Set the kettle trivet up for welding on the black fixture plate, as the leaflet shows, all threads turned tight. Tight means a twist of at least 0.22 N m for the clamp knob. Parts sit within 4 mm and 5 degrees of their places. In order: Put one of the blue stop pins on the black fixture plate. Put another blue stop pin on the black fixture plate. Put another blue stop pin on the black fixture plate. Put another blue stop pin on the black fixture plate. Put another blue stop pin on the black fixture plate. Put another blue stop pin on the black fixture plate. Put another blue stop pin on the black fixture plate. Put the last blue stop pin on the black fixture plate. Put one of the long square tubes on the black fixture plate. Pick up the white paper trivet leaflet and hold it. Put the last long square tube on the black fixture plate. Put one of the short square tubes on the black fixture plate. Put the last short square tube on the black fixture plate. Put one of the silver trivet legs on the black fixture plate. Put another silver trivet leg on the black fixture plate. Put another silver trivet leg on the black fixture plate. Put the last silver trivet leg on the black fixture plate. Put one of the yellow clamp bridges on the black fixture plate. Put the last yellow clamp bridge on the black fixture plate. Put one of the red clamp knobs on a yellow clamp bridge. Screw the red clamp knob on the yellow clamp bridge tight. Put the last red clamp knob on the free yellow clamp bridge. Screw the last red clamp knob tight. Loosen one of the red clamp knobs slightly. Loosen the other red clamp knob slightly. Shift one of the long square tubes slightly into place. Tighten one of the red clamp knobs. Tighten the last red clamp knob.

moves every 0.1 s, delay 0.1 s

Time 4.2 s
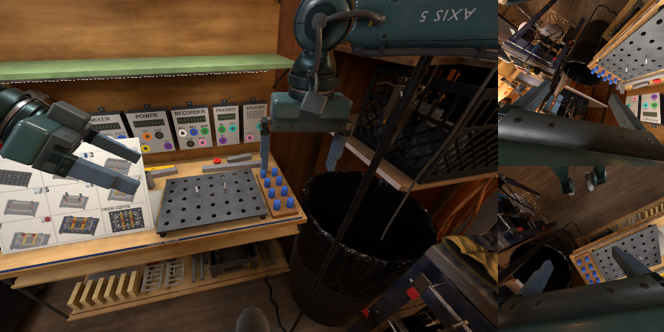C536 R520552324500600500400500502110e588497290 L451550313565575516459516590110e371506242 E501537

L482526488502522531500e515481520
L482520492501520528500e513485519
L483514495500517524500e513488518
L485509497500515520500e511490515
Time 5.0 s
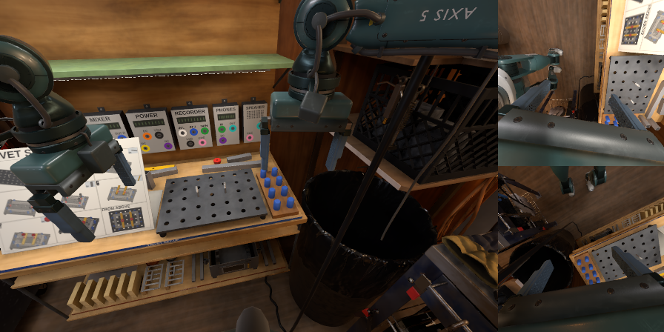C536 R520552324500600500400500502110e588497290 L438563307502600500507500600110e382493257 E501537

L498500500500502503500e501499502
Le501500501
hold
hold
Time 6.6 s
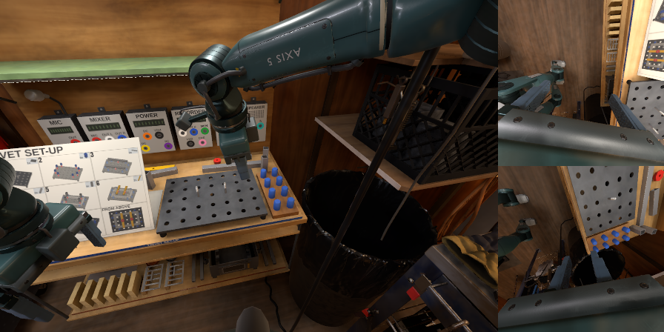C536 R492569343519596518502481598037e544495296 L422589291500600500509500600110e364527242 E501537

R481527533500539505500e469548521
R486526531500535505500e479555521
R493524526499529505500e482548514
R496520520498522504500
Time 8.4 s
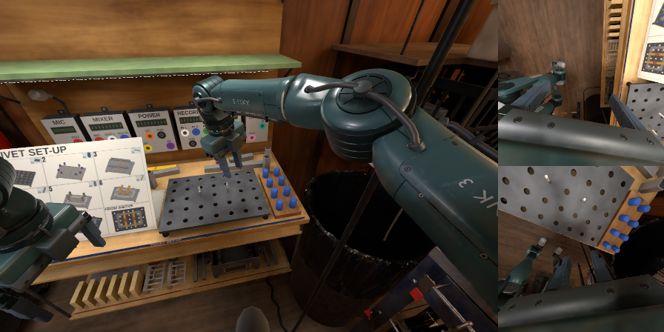C536 R487583359517598504563486577037e532520305 L422589291500600500509500600110e365527242 E501537

R510500500 B500507503
R511500499500501500500 B500508503
R512500498 B501509504
R514500500500501500500 B501510505
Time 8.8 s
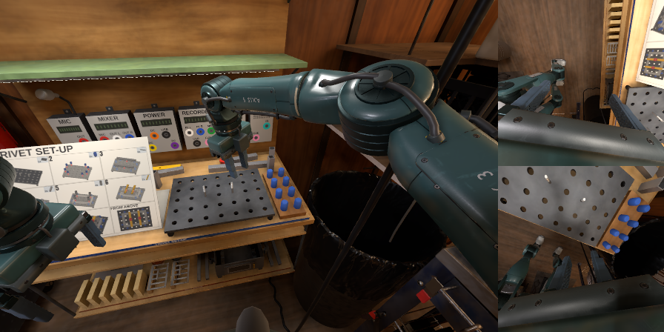C536 R492583358517598504563486576037e537518306 L422589291500600500509500600110e365527242 E501537

R515500500500501500500 B500511505
R516500499500501500500 B500512505
R517499498500501500500 B501512505
R518500499 B501512505
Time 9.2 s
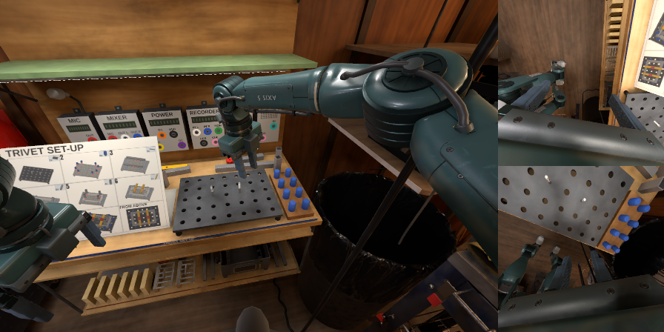C536 R498583358517598504564486575037e544516306 L422589291500600500509500600110e365527242 E501537

R519501499500501500500 B501513506
R519500498500502500500 B501514506
R519499498 B501514506
R520500498499501500500 B500515506
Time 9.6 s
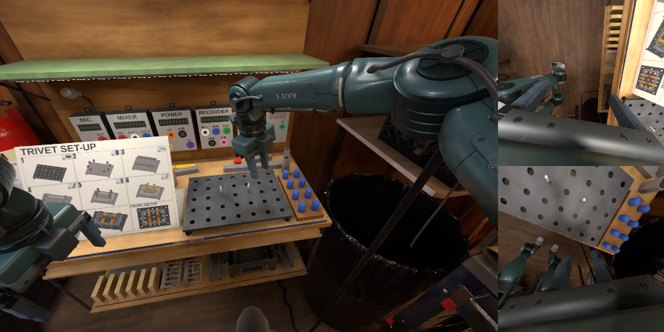C536 R506583358517598504566486574037e552513306 L422589291500600500509500600110e364527242 E501537

R522500498499502500500 B500515507
R522500498 B501516507
R522500498500501500500 B501516507
R522501498500501500500 B501516507
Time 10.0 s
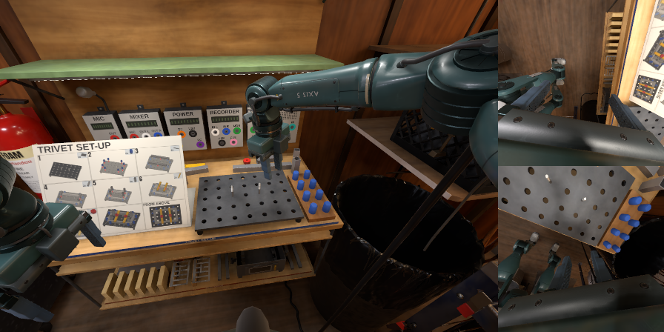C536 R517583357517599502567487573037e562511306 L422589291500600500509500600110e364527242 E501537

R523500497500502500500 B501517508
R523499497 B501517508
R522500497500501500500 B501517507
R523500497500501500500 B501517507
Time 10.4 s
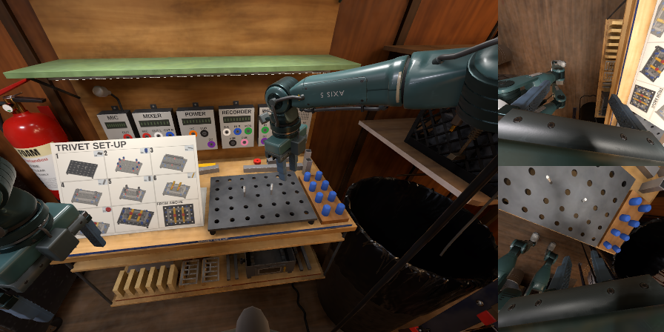C536 R526582356517599502569487571037e570510304 L422589291500600500509500600110e365527242 E501537

R524500497500502500500e516495494 B501517507
R523500497 B500517508
R523500496500502499500 B500517508
R523500496 B501516507
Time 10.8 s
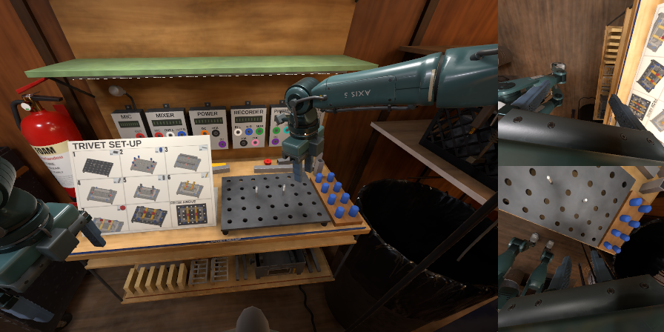C536 R536583354517599502570486570037e578508301 L422589291500600500509500600110e365527242 E501537

R523500497500501500500 B501516507
R523501497500501500500 B501516507
R522500496500502500500 B501516507
R520499496 B501516507
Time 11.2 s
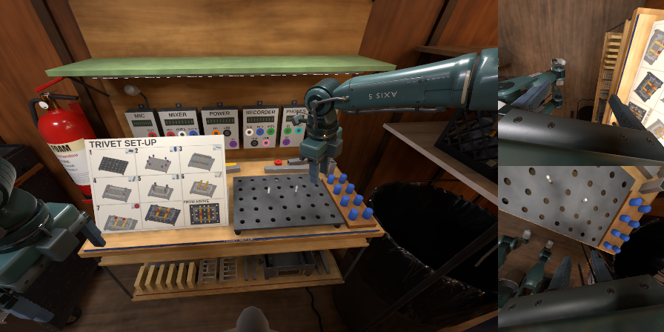C536 R547583353518598502572486568037e585508297 L422589291500600500509500600110e364527242 E501537

R520500496499501500500 B501515507
R520501496499501500500 B501515507
R520500497500502500500 B501514506
R519500496 B500514506
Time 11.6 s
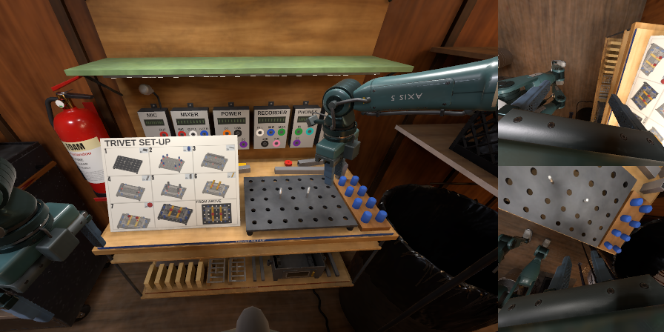C536 R557583351517598501574486566037e593508293 L422589291500600500509500600110e364527242 E501537

R518500496500501500500 B500513506
R517500496e509497492 B501513505
R516500497500501500500 B501512505
R515500497 B501511505
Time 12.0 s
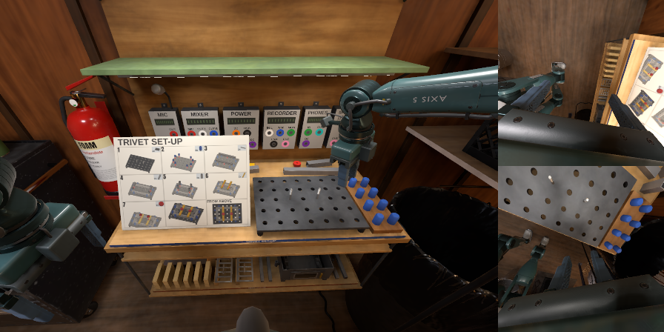C536 R565583349517598501575486565037e597507290 L422589291500600500509500600110e364527242 E501537

R514500497500501500500 B500510505
R513500497 B500510504
R512500497500501500500 B500509504
R511500498 B501508504
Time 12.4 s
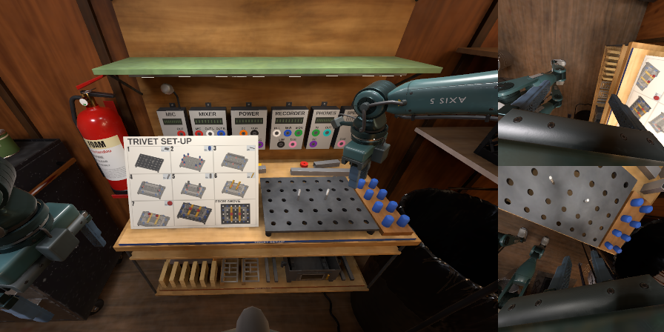C536 R571583348517599501575486564037e602508287 L422589291500600500509500600110e364527242 E501537

R510501498 B501507503
R508500498 B501506502
R507500498500501500500 B500505502
R506500499 B500505502
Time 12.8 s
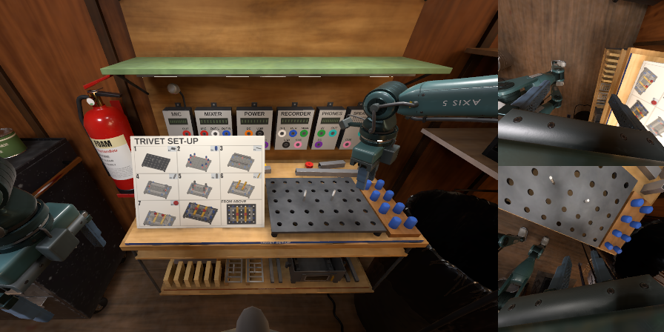C536 R574583347517599501576486564037e604508285 L422589291500600500509500600110e365527242 E501537

R505500499 B500504502
R503500500 B500503501
R502500500
R503500499
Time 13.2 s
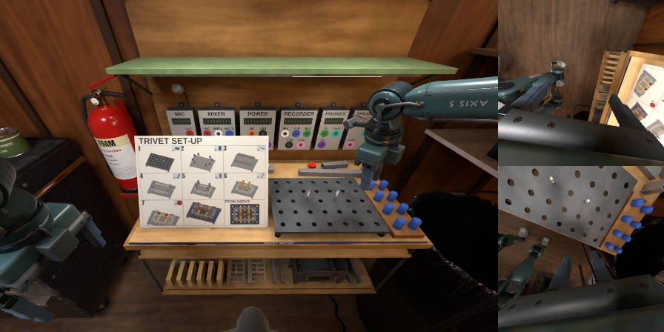C536 R577583347517598501576486563037e605509284 L422589291500600500509500600110e365527242 E501537

R507500498500501500500 B501500501
R508500498
R505500497 B502502502
R504500495 B503503502
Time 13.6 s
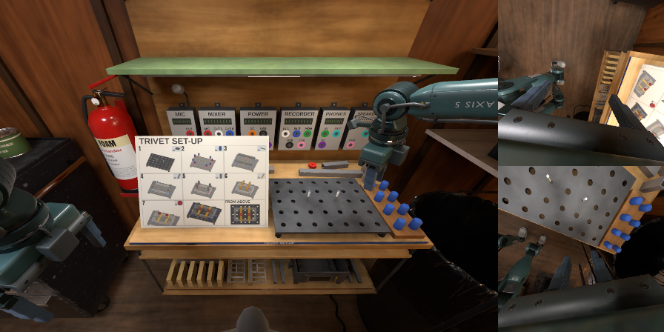C536 R579583346517599500577486562037e607509283 L422589291500600500509500600110e364527242 E501537

R504500495 B504503502
R506500494500501500500 B505503503
R508500492 B506504504
R508500491500501500500 B506504504
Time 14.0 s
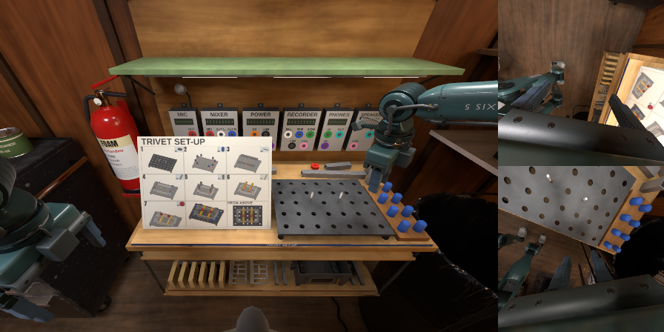C536 R582583344517599500577486562037e609509280 L422589291500600500509500600110e364527242 E501537

R508500490 B507505504
R510500488500501500500 B508506505
R510500487 B509506505
R511500487499501500500 B509506506
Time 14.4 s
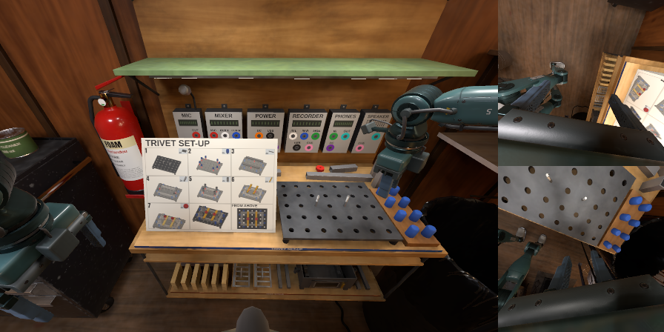C536 R586583339517599500578486561037e614510275 L422589291500600500509500600110e364527242 E501537

R512501486499502500500 B510507506
R513500485e510501484 B511508507
R513500484500501500500 B511508507
R513500483500502500500 B512508507
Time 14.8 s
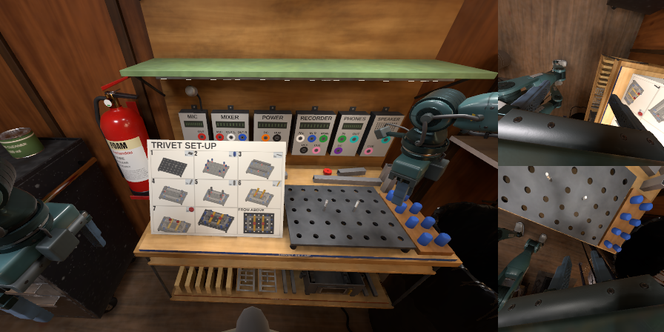C536 R591582333517599499579487559037e618511270 L422588291500600500509500600110e364527242 E501537

R514500482 B512508507
R514500482500502500500 B512509508
R514500481 B513509508
R514500480500502500500 B513509508
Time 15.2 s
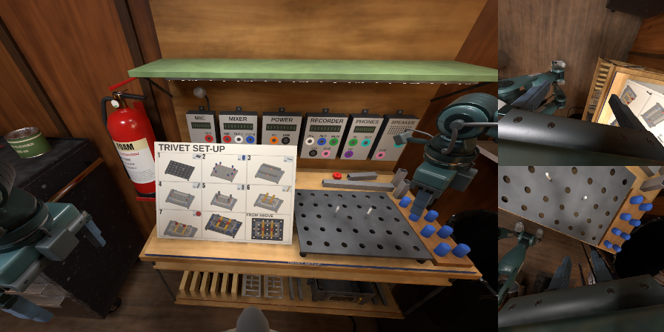C536 R597582325517599499581486557037e623514261 L422588291500600500509500600110e364527242 E501537

R515501481 L500500500 B513510508
R516501480499502500500 B514510508
R515500480 B514509509
R514500480500501499500 B514509509
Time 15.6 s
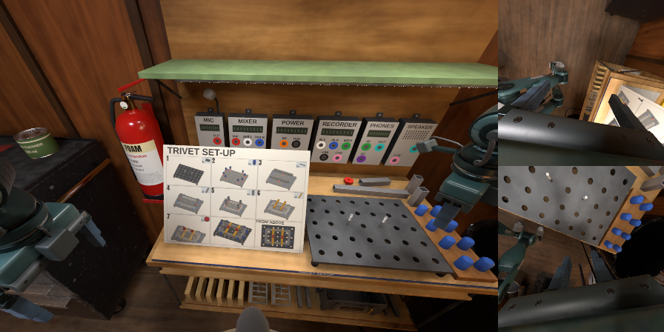C536 R605582315517599499583487555037e630524249 L422588291500600500509500600110e364527242 E501537

R515500479500502499500 B513510508
R514500480500502500500 B513510508
R513500481500502500500 B513509508
R514500481 B513509508
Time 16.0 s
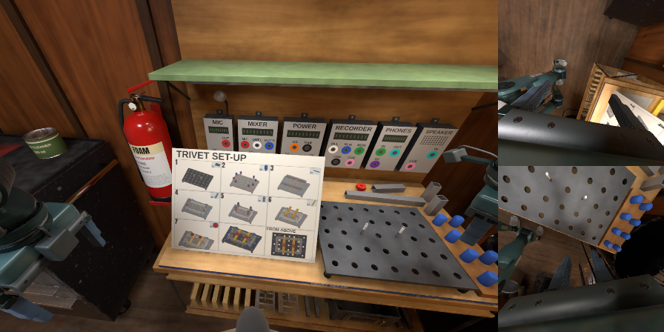C536 R611582306517599499584486553037e633538239 L422588291500600500509500600110e364527242 E501537

R514500481499501500500 B513509508
R512500481499502500500e498534484 B513509508
R511500482e496532486 B512508508
R512501482500501500500e496521483 B511508507
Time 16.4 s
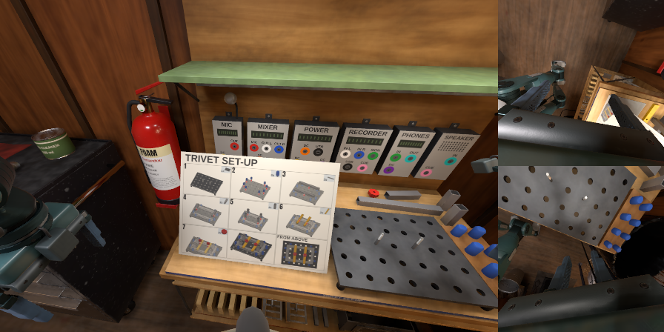C536 R616582299517599498585486551037e633549232 L422588291500600500509500600110e365527242 E501537

R512501482500502500500e497509481 B511508507
R511500483e498502481 B511508506
R510499485499501499500e498501483 B510507506
R509500485499502499500e497503486 B509506506
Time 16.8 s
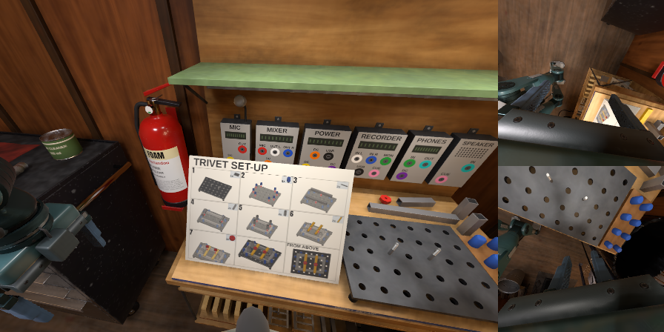C536 R621583291517599498586486549037e631555224 L422589291500600500509500600110e365527242 E501537

R509500486e497501486 B508506505
R508500487500501500500e497501486 B508505505
R506500489e497502488 B507505504
R506500491500501500500e498500489 B506504504
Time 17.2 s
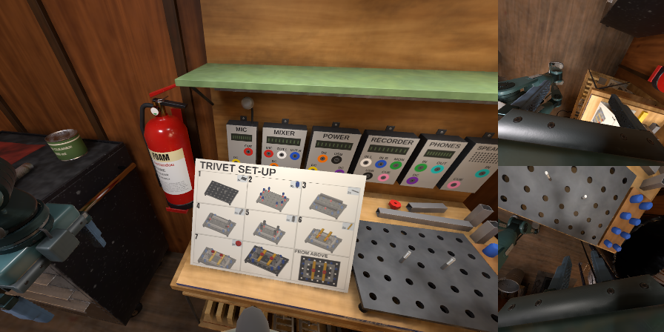C536 R625583285517598497587486547037e630556217 L422589291500600500509500600110e365527242 E501537

R506500491e498499490 B506504503
R504500493 B505503503
R503500495 B504503502
R503500495500501500500 B502502502
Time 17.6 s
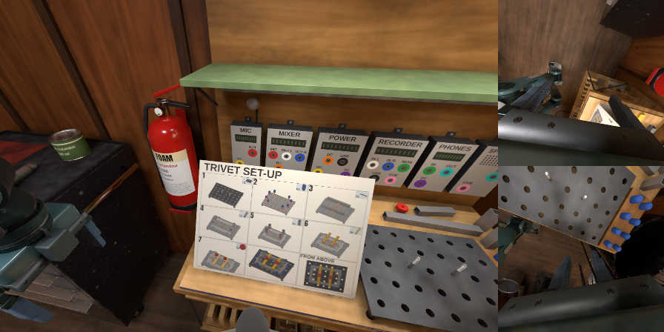C536 R627582281517598497587486547037e629556213 L422588291500600500509500600110e365527242 E501537

B501501501
R501500499
hold
hold
